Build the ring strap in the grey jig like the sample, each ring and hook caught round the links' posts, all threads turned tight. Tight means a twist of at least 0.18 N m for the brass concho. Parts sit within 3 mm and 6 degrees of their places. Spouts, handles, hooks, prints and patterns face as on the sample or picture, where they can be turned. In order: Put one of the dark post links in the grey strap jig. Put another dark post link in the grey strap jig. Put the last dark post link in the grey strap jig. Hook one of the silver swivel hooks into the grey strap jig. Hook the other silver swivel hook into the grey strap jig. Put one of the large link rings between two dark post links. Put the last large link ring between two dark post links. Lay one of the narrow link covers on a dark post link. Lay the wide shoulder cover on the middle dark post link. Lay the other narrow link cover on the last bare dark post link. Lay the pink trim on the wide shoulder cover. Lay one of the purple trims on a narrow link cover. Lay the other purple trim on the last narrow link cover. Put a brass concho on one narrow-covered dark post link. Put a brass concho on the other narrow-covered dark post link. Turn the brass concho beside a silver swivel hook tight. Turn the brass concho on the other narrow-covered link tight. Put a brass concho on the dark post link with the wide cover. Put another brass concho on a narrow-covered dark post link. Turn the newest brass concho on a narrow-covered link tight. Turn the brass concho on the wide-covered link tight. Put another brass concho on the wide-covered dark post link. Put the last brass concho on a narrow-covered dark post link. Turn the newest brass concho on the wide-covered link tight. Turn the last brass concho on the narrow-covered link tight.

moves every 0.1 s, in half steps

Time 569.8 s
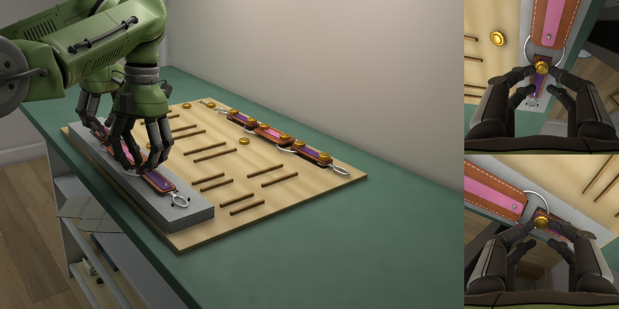C526 R459593432495599489591500459019t518483646i518518647m482518647r482482646e425535372 L432592474492599508431500428018t518517647i518483646m482483647r482517646e364550459

R506502498502436499500t501504500i500495500m500496500r500504500 L494504492500438500500t500494499i500504500m500505500r500496500
Ri500498500m500495500 L497502495500472500500
Rt500499500i500499500m500495500r500504500 Lt500499500i500499501m500505500
Ri500500499m500495500r500505500 Li500499500m500505500r500496500
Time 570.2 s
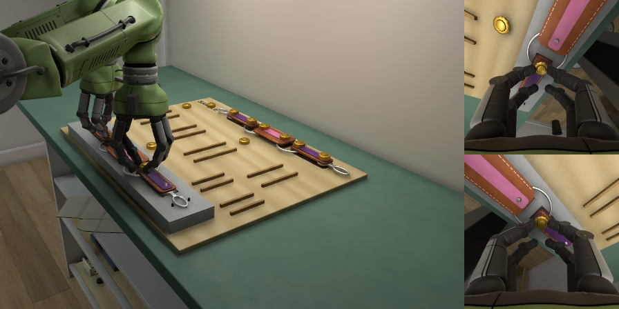C526 R460593432498599488599500487018t518483647i518517647m482513647r482486646e425534372 L432593473490599506454500411016t518515647i518483647m482488647r482513646e365551459

Rm500495500 Lm500505500r500496501
Rm500495500r500505500 Lm500505500r500496501
Rm500495500r500505500 Lm500506500r500495500
R497500499500502500500m500495500r500505500 L498500501501504502500r500494500
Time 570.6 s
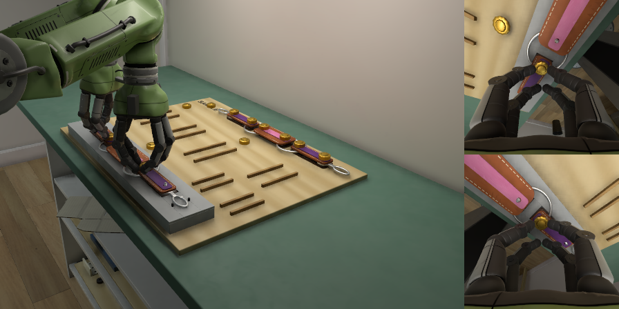C526 R460593432498599488599500486019t518482646i518517646m482507647r482492647e425534372 L432593473490599506453500412017t518516647i518483646m482494647r482509647e365551459

R497500499500508500500r500505500 L499500503501508502500t501493497i500509497m500508496r500491496
R497500499500514500500t500506498i500491497m500492496r500508496 L501500502500514500500
R497500499500518500500 L501500502500518500500t500492498m500508496r500492496
R496500501500520500500m500492496r500507496 L498502501500520500500t500494499i500508498m500509496r500491496
